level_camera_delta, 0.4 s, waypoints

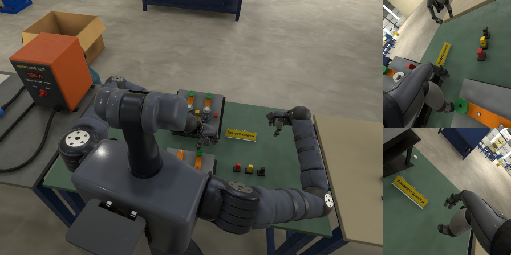R 413 805 732, 0 100 0, 1 0 100, 48, tips 15 15 124, 24 78 126, 6 78 125, -10 40 65, -21 39 59. L 104 846 661, 0 100 0, -81 0 -59, 67, tips 8 -3 123, 24 -84 126, 6 -84 125, -10 -40 66, -22 -39 59. Base. Camera 938, 3 74 67, 100 -4 0

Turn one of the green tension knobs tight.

R500500499500500500501t500499500i499500499m500500500r500500500l500500500 L503500466497501498491t507491501i500500500m500501500r500500500l500500500 B500500499
